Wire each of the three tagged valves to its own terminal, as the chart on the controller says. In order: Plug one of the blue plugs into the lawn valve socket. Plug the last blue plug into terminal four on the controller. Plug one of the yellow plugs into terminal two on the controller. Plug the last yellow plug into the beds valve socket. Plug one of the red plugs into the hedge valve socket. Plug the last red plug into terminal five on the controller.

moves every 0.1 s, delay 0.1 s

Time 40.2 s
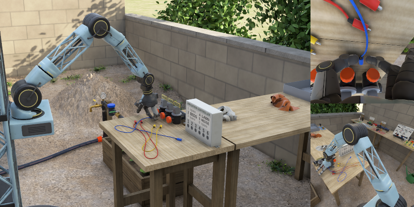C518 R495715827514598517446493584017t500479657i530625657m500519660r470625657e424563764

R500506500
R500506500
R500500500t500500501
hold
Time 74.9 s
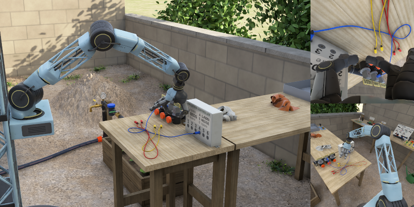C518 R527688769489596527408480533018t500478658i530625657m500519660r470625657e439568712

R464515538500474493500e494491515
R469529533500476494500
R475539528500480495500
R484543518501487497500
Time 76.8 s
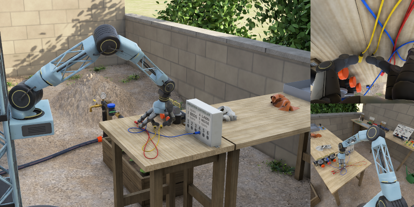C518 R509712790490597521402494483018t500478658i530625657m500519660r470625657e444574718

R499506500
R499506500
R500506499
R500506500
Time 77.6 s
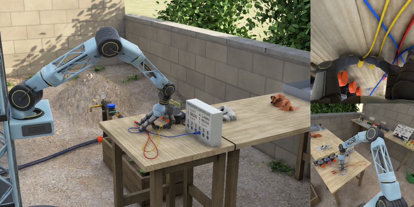C518 R509717790490597521402494483017t500479657i530625657m500519660r470625657e445577718

Rt500500501
hold
R500500500
hold
Rt500502500m500498500
Rt500505500m500495500
R500501499
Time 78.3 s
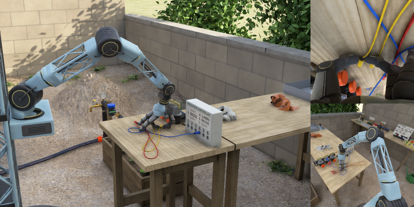C518 R509716790490597521402494483016t500479658i530625657m500518660r470625657e445577718

Rt500504500m500495500
Rt500504500m500495500
Rm500495500
Rt500499500m500499500
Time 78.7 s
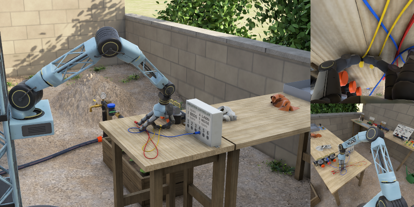C518 R509716789490597521402494483006t500484658i530625657m500513660r470625657e445577718

R499501500t500502498i500497502m500495497r500497502
Rt500505497i500493506m500492495r500493506
Rt500506497i500493506m500490495r500493506
Rt500505498i500492506m500493497r500492506
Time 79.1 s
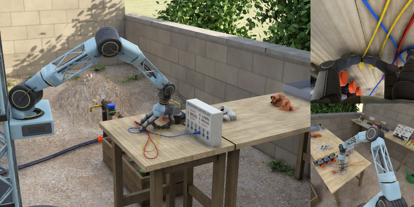C518 R509717789490597521402494483003t500484657i530622659m500510659r470622659e445577718

Rt500503499i500492506m500497499r500492506
Ri500492506m500496499r500492506
Rt500504498i500492505m500495497r500492505
R501498501t500503499i500492505m500496498r500492505
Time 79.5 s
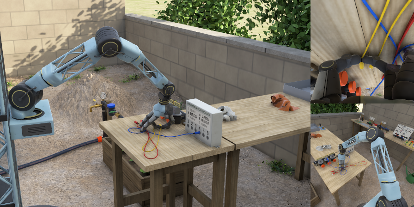C518 R509716789490597520402493483002t500485658i530616664m500509660r470612667e445577718

R501491500i500492505r500495503
R502480498500502500500r500499501
R506464493500508501500r500501499
R513453488499515502500i500497502r500500499
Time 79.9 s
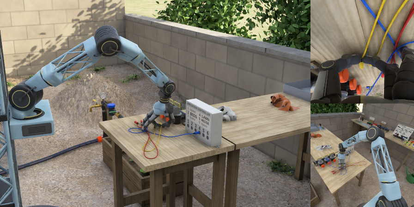C518 R509713789490597520402493484002t500485658i530609669m500509660r470606671e444575718

R520451481499523504500i500496503r500498501
R526458475500529505500i500496503
R531470469500533506500i500498501r500499501
R533480467501534507500i500500499r500501500
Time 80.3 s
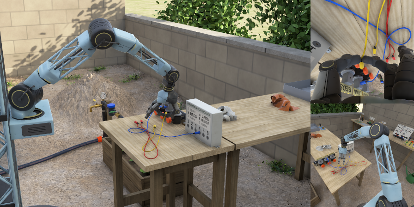C518 R517693782492597522402488515002t500485658i530605671m500509660r470605671e437566715

R534493467502535507500i500503498r500503498
R533505467502535506500i500504498r500503498
R530520469503534505500i500504498r500503498
R526532474503530504500r500503498
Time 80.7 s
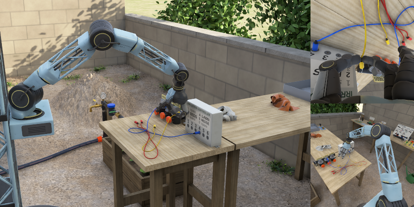C518 R531689768495596528424478561002t500485658i530607670m500509660r470607670e439568712

R518540481502521503500i500502499
R510538489501512501500
R504528496501505499500
R501516498
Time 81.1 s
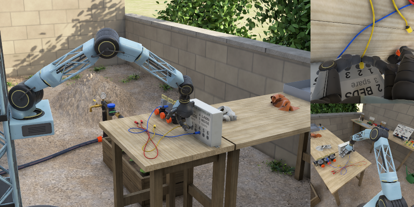C518 R540704760499595532449472581002t500485658i530610668m500509660r470609668e445578709

R500507500
Ri500498501r500499501
Ri500497502r500497502
Ri500496502r500495503
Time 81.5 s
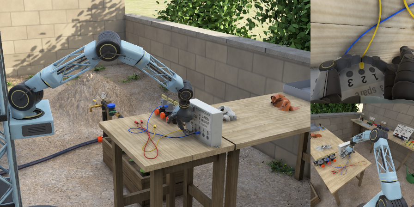C518 R540708760501595532450472582002t500485658i530610668m500509660r470609668e446580708

Ri500495502r500495503
R502500501i500496502r500496502
R504499501500499501500
R506499502
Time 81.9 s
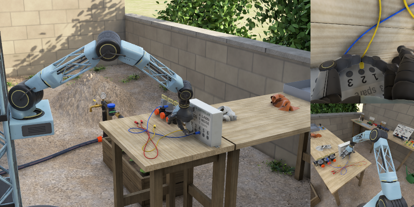C518 R540708760501595532450473582002t500485658i530604671m500509660r470604671e447580709

R506499502
R505500502e502503507
R506500502e501502507
R505499504e502502505
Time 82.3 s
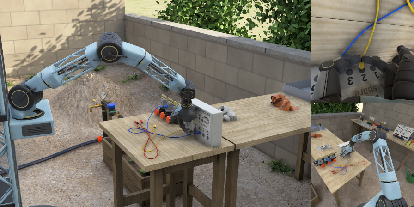C518 R543708761500595532449472581002t500485658i530604672m500509660r470603672e448582710

R501497504e500499502
R500495504t500503498i500498501r500499501e499498502
R501495505i500499500r500500501e499499503
R504497506i500501500r500502499e500501503
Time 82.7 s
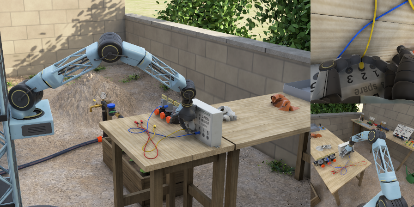C518 R543707762500595532449472582002t500485658i530603672m500509660r470603672e448582712

R506498505t500504498i500504498r500503498e502503503
R507498505i500505498m500496498r500504497e503504503
R507498505i500504498m500495498r500504497e503504503
R508499505t500505497i500501499r500502499e503505503
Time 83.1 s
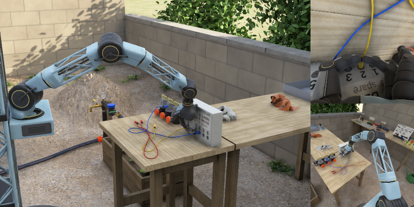C518 R544707763499595532449472582002t500484658i530605671m500509659r470605671e449583713

R510498506m500494497r500499501e503506504
R500500500500500500500t500506497i500497501m500493497r500496502
R500499500i500495503m500492496r500494503
Ri500493504m500491496r500494503
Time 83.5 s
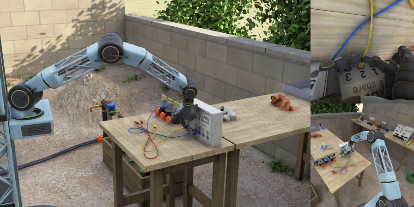C518 R545707763499595532449472582002t500485658i530607670m500510659r470607670e449583713

Rt500507496i500493504m500491495r500494503
Ri500494503r500494503
Ri500495502r500495503
R501499501500500499500
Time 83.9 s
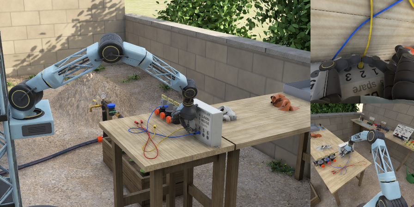C518 R545707763499595532450472582001t500485658i530599674m500509659r470599674e449583713

R499499500i500497501r500498501
R498498500
R498499499
Rr500499500
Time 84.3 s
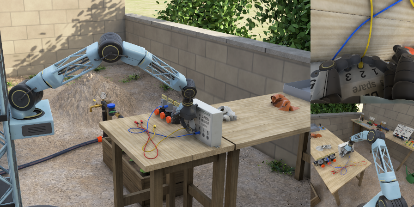C518 R544707763500595532450472582001t500485659i530595676m500509659r470595676e448582713

hold
hold
R499499500t500506496i500503499m500493496r500503499
R500499500t500502497i500513494m500499498r500513493
Rt500497499i500522487m500507500r500525485
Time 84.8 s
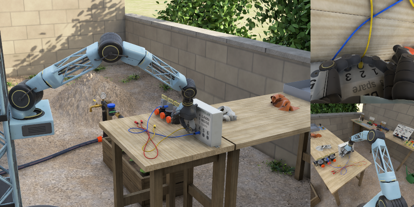C518 R544707763500595532450472582001t500484659i530595676m500509659r470595676e448582713

R500499500t500495500i500521486m500510501r500521487
Rt500495500i500516489m500510502r500515490
Ri500510492m500506501r500510492
R500499500i500506495m500502500
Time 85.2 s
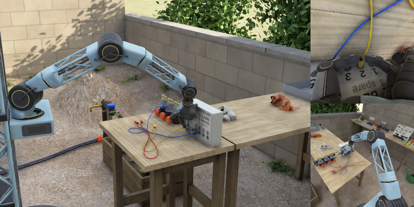C518 R544706763500595532449472582015t500480658i530621660m500518660r470620661e448582713

R498492501
R495483502500498500500i500505496m500499500
R484471506499492498500
R472464511497485497500i500504496
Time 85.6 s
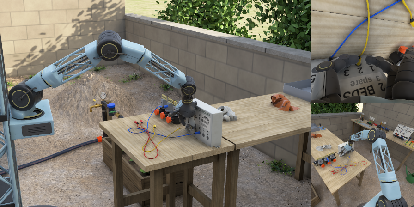C518 R543703764499595532449472581017t500479658i530621660m500519660r470624657e447580712

R459466516496479497500i500501499
R450474520496475496500
R445485523497473496500
R444492526497473496500
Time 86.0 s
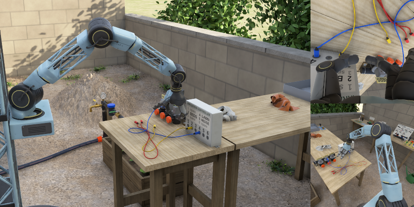C518 R525689771497596527423481561017t500479658i530625657m500518660r470625657e437565713

R446503527498472495500
R449513528498472495500
R457527528499473495500
R469538528500476496500e510510512
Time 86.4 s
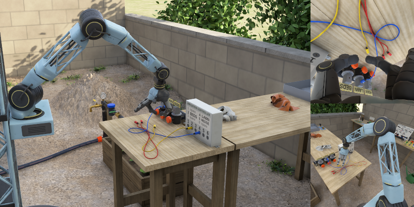C518 R503692781495598522404490526017t500479658i530625657m500518660r470625657e428555715

R485544521500483497500
R498540515500491498500
R503529509
R504517505501499500500
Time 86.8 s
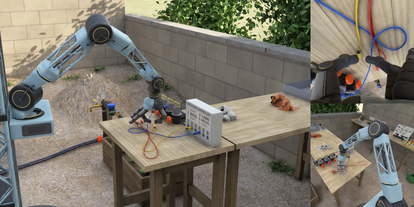C518 R497709790495598520400494505017t500479658i530625657m500518660r470625657e434562720

R502507502
hold
hold
hold
hold
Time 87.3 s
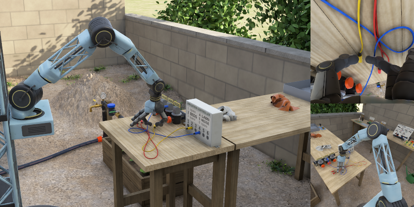C518 R498712791494598521400493504017t500479658i530625657m500518660r470625657e437566721

R501500499
R502500499499500500500
R504501498499500501500
R503503499
R502505499
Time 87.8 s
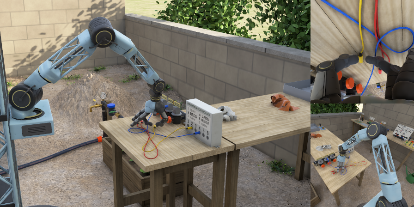C518 R499712790494598520400493504017t500479658i530625657m500518660r470625657e438566721

R500505500
R500505501
R500506500
R500506500
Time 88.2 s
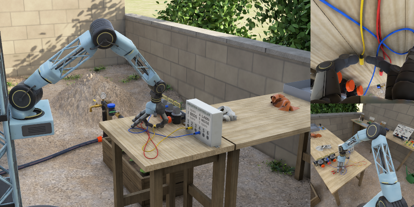C518 R499715790494598520400493504017t500479658i530625657m500518660r470625657e439568721

R500505500
R500505500
R500500500
Rt500500501
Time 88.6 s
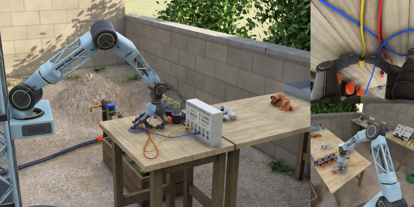C518 R499716790494598520400493504016t500479658i530625657m500518660r470625657e440569722

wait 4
Rt500501500m500499500
R500501499t500505500m500495500
hold
Rm500495500
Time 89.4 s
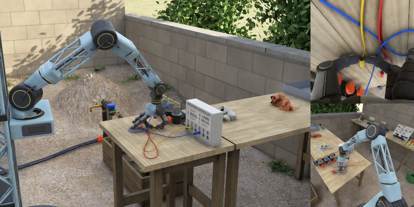C518 R499716790494598520400493504015t500480658i530625657m500518660r470625657e440569722

Rt500504500m500495500
Rm500495500
Rt500501500m500495500
Rt500501499i500499501m500496498r500499501
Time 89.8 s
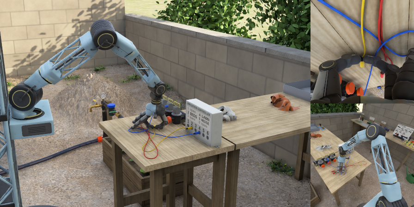C518 R499716790494598520400493504005t500484658i530625657m500512661r470625657e440569721

Rt500504497i500495505m500492495r500493506
Rt500507496i500493506m500489493
Rt500506497i500492507m500491495r500492506
Rt500503499i500490507m500495497r500492506
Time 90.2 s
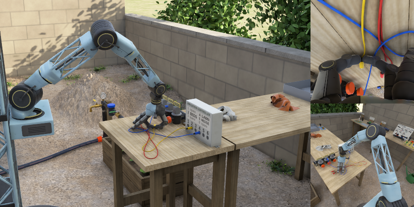C518 R499717790494598520400493504002t500485657i530620661m500510660r470620661e440569721

R500499500i500494504m500496498r500492506
R500492501m500495498r500492505
R501482501500501500500t500504498i500492505m500494497r500492505
R502466502499507502500i500492505r500492505
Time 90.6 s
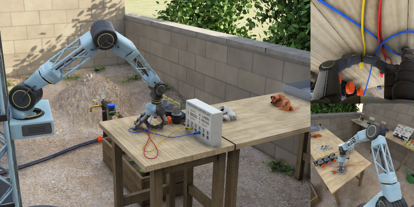C518 R499715790493598520400492504002t500485658i530612667m500510660r470611668e439568721

R505454505499514505500t500503499i500492505m500495498r500492505
R509452510499523509500i500494503m500495497
R514458513499529512500t500504498i500495502m500494497r500496502
R517469515500533514500i500495502m500493496r500497501
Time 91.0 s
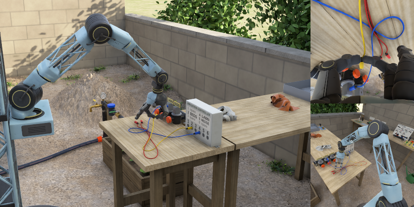C518 R501698792491597520404486524002t500485658i530604672m500510660r470602673e433561723

R518481516502535515500t500505497i500494503m500492495r500497501
R519493516505536515500t500506497m500491495r500496502
R520502516506535513500i500496502m500490495
R518510514507530510500r500497501
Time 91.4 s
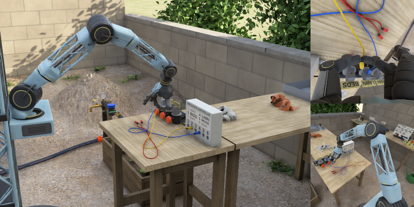C518 R508689799483594529432467566002t500485658i530597675m500510660r470598675e435564726

R516516512506524507500
R511517507504514504500t500506497
R507514504502506501500
R503508502i500499500m500491495
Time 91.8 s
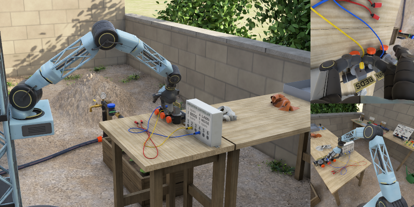C518 R515694805484589542463455581001t500485658i530595676m500510660r470595676e441570726

Rt500504498m500494497
Rt500503498i500502499m500495497r500503499
Ri500505498r500505498
Ri500506497r500506498
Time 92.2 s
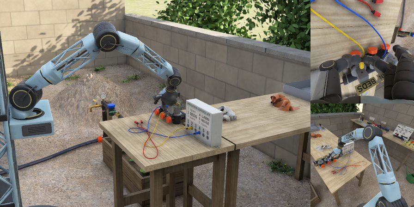C518 R516696805485589543464455582001t500485658i530594676m500510660r470595676e442572726

R502499501i500505498r500504498
R504498502
R505499502
R505500502i500501499r500502499
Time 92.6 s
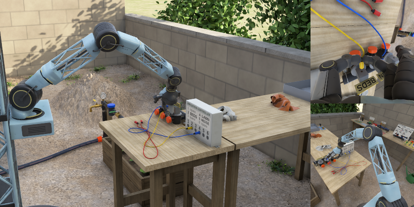C518 R516696806485589543464455582002t500485658i530601673m500510660r470601674e442572726

R505500502
R505500503501500500500
R505499503
hold
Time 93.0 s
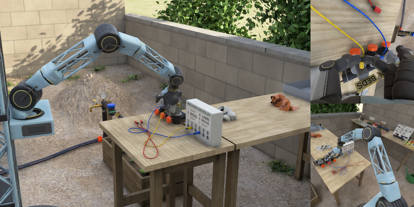C518 R519696807485589543464455581002t500485658i530602672m500510660r470602673e443574727

R503498502
R505498502t500504498i500499501m500494497r500499501
R506499503t500505498i500497502m500493496r500496502
R507499503i500495503m500492496r500495502
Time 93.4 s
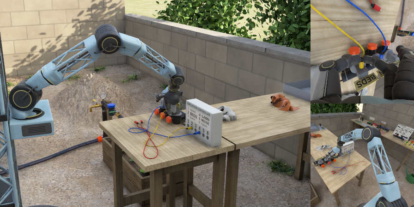C518 R520695807485589543464454581002t500485658i530602672m500510660r470603673e444575728

R508499504t500506497i500495503m500491495r500496502e502504508
R508500504i500496502m500490494r500496502e502504508
R509499505t500507496i500497501e503505506
R511498505e504506504
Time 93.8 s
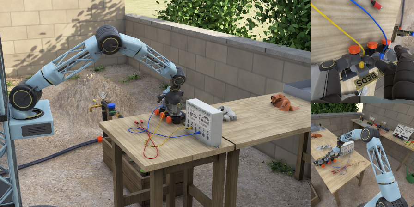C518 R521696808485589543464454581002t500485658i530597675m500510661r470598675e444576729

R500499500
Ri500499500r500499500
hold
hold
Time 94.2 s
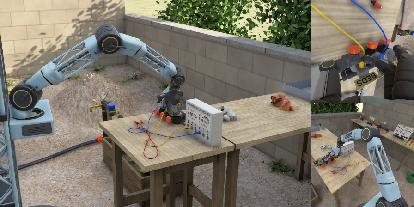C518 R521696808485589543464454581002t500485658i530595676m500510661r470595676e444575729

hold
hold
R500498500
R499498499
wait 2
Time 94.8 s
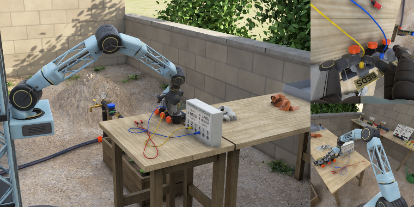C518 R521695808485589543464454581002t500485658i530594676m500510661r470595676e444575729

R499499500t500506497i500503499m500491495r500503499
R500499500t500501498i500515493m500498497r500514493
Rt500496499i500519490m500506499r500521488
Rt500494500i500521487m500508499r500516490
Rt500494500i500516489m500509500r500516489
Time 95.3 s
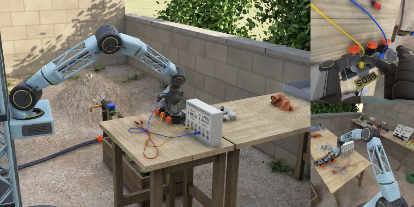C518 R521695808485589543464454581004t500484658i530606671m500511660r470607670e444575729

Rt500496500i500512490m500505500r500512490
R499499500t500499500i500507494m500501500
R499492500t500498500i500504496m500501500
R497484500499498500500t500499500
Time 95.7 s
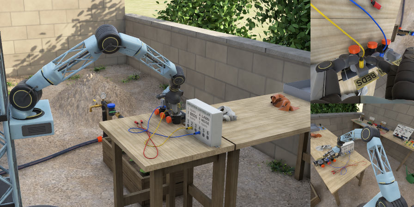C518 R521695808485589543464454581017t500479658i530621660m500519660r470623658e444575729

R490478501498487497500
R481477502497476493500i500504496m500501500
R474483503497469491500
R470490502498465490500
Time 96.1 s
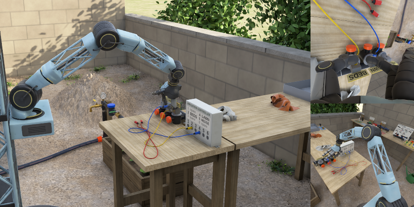C518 R517687808482591538448458574018t500478657i530621660m500519660r470624657e440570729

R469499502500464490500
R468504502501464490500
R467510502502464490500
R468514502503465491500
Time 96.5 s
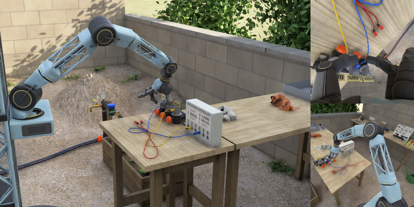C518 R505685808480593529416468543019t500478657i530622660m500520660r470624657e436565728

R468518501505465492500e499499492
R469522502506465492500
R470528502507466493500e511513481
R472532501507468495500e522528469
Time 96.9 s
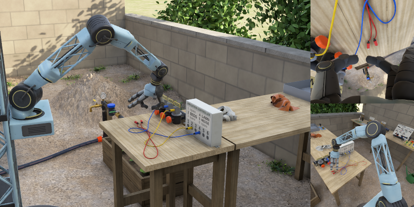C518 R490693809479595524403482486019t500478657i530622660m500520660r470624657e435564724

R479534501507474497500e526538465
R486532502506481498500e525540470
R492525501503490499500e518531481
R496517500e511519490
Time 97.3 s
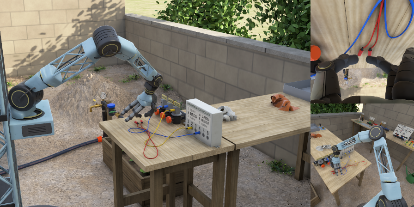C518 R481707810475594524415491448019t500478657i530622660m500520660r470624657e445578712

R499508500500500500500
hold
hold
hold
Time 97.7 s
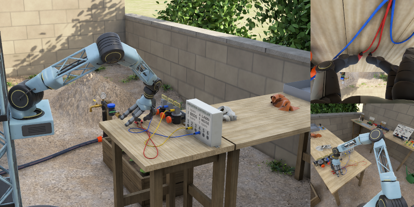C518 R480712810475594524417492445019t500478657i530622660m500520660r470624657e448583710

R500500499500504500500i500503497m500499500
R501501498500511501500
R501502497499512501500
R501504499
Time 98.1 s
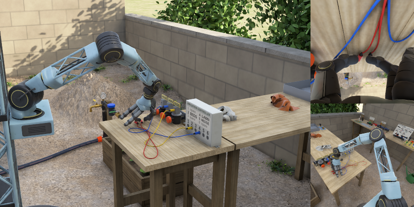C518 R480712809477594526412491454018t500478657i530621660m500519660r470624657e448582709

R499506500i500503497
R500506500
R500506500
R500506500i500503497
